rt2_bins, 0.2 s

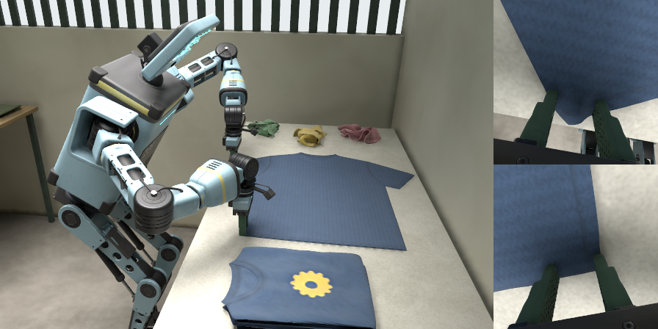R 478 -243 815, 1 0 -100, 1 -100 0, 38. L 362 243 814, 1 -1 -100, 1 -100 1, 38. Base. Camera 652 -1358 1540, -13 90 -41, 99 15 0

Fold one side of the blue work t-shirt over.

0 128 131 128 128 128 128 170 128 127 128 129 130 128 173 128 128 128
